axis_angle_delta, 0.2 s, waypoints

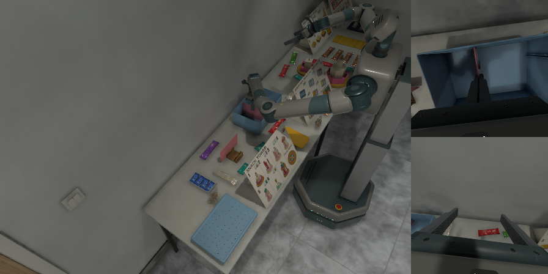R 615 -392 388, 76 -10 -64, -14 -99 -1, 128. L 675 83 99, -1 0 -100, -8 -100 0, 2. Base. Camera 75 1438 1560, 40 -51 -76, -85 -52 -10

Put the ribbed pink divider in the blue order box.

right position: 0.0 0.0 0.0
left position: 0.0 0.0 -0.1; rotation: 0.33 -0.94 0.01 0.5; gripper: 4.0
base: 0.0 0.0 0.0
